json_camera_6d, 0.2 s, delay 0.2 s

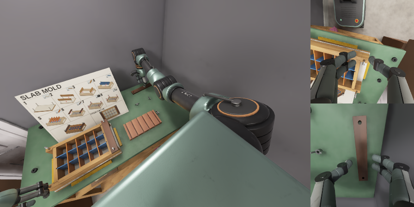R -105 -165 835, -1 59 81, -58 -66 48, 45, tips 0 -32 145, 12 30 146, -12 30 146. L -419 335 367, 10 53 84, -76 59 -28, 28, tips 0 23 145, 12 -22 146, -12 -22 146. Base. Camera 1482, 0 -60 -80
{"right": {"position": [-0.105, -0.165, 0.835], "rotation": [-0.814, 0.466, -0.348, -0.581, -0.658, 0.478], "gripper": 0.045, "thumb": [0.000, -0.032, 0.145], "index": [0.012, 0.030, 0.146], "middle": [-0.012, 0.030, 0.146]}, "left": {"position": [-0.419, 0.335, 0.367], "rotation": [0.646, 0.611, -0.458, -0.756, 0.593, -0.276], "gripper": 0.028, "thumb": [0.000, 0.023, 0.145], "index": [0.012, -0.022, 0.146], "middle": [-0.012, -0.022, 0.146]}, "base": [0.000, 0.000, 0.000]}

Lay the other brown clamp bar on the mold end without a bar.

{"right": {"position": [-0.106, -0.162, 0.840], "rotation": [-0.813, 0.466, -0.350, -0.582, -0.662, 0.473], "gripper": 0.045, "thumb": [0.000, -0.031, 0.145], "index": [0.012, 0.030, 0.146], "middle": [-0.012, 0.030, 0.146]}, "left": {"position": [-0.419, 0.335, 0.367], "rotation": [0.646, 0.611, -0.458, -0.757, 0.592, -0.278], "gripper": 0.028, "thumb": [0.000, 0.023, 0.145], "index": [0.012, -0.022, 0.146], "middle": [-0.012, -0.022, 0.146]}, "base": [0.000, 0.000, 0.000]}
